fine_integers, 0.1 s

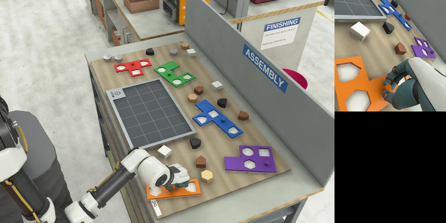R 448 -283 35, 0 0 -100, 98 21 0, 7, tips 15 36 124, 24 58 125, 6 57 125, -10 40 62, -21 40 56. Base. Camera 36 -823 1021, 43 60 -68, 81 -58 0
44764,-28316,3544,19777,24401,12,728,1541,3565,12404,2358,5837,12528,623,5749,12546,-976,4023,6217,-2078,3961,5561,0,0,0

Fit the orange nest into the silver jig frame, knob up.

44758,-28300,3543,19783,24402,10,0,1722,5224,11784,2190,4942,12233,532,4859,12152,-976,4023,5916,-2000,3906,5428,-14,20,1
